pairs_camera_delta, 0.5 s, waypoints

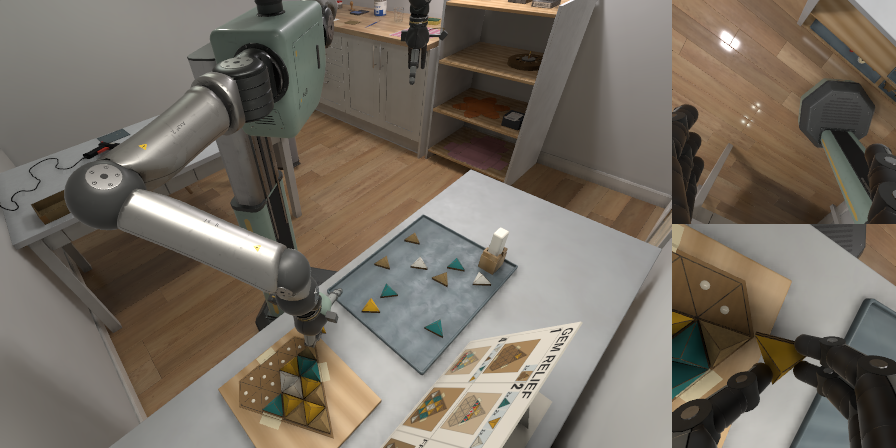R -38 237 816, 13 49 86, 27 -85 44, 16, tips 0 -18 145, 23 17 146, 0 15 147, -23 89 139. L 279 -541 1233, 7 73 68, -26 67 -70, 126, tips 0 76 145, 23 -74 147, 0 -74 147, -23 -74 147. Base. Camera 1653, -7 -73 -68

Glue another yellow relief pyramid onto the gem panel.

R: position x=-77 y=+67 z=-67 rotation rx=+6.0 ry=+4.4 rz=+2.7 grip=-15 thumb thumb_x=+0 thumb_y=+5 thumb_z=-2 index index_x=+0 index_y=-3 index_z=-1 middle middle_x=+0 middle_y=-6 middle_z=-2 ring ring_x=+0 ring_y=+1 ring_z=-1 | L: position x=+0 y=+0 z=+0 | base forward=+0 left=+0 turn_left=+0.0
